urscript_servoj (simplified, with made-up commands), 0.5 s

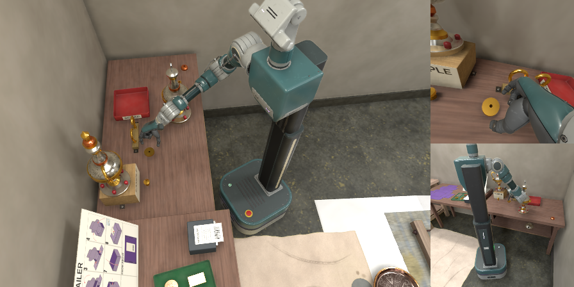R joints -6 36 -12 93 9 -43 71, 496 -312 785, 24 29 -93, 77 -64 0, 44, tips 15 6 125, 15 87 126, 6 43 74, -10 41 66, -22 39 60. Torso joints 814. Base. Camera 638 576 2165, -26 -45 -86, -86 50 0
servoj([-0.1039, 0.6221, -0.2043, 1.6203, 0.1584, -0.7445, 1.2434])
rq_move(138)
set_thumb([0.015, 0.006, 0.125])
set_index([0.015, 0.087, 0.126])
set_middle([0.006, 0.043, 0.074])
set_ring([-0.010, 0.041, 0.066])
set_little([-0.022, 0.039, 0.060])
set_torso([0.814])
set_base([0.000, 0.000, 0.0000])

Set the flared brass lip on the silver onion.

servoj([-0.0871, 0.6030, -0.1924, 1.6096, 0.1395, -0.7783, 1.2553])
set_thumb([0.015, 0.007, 0.125])
set_index([0.015, 0.088, 0.126])
set_little([-0.021, 0.039, 0.059])
set_base([0.000, 0.000, 0.0001])
